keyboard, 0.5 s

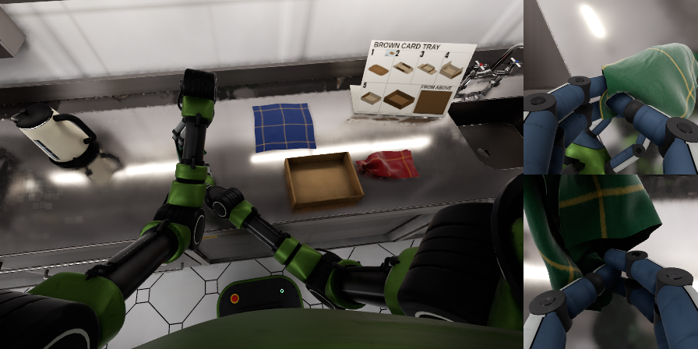R -230 731 436, -29 38 88, 95 0 31, 0, tips 0 0 144, 12 3 147, -12 1 145. L -254 615 463, -60 76 -25, 43 57 70, 0, tips 0 4 142, 12 -6 145, -12 -5 146. Base. Camera 847, 0 88 48, 100 0 0

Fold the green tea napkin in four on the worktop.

-
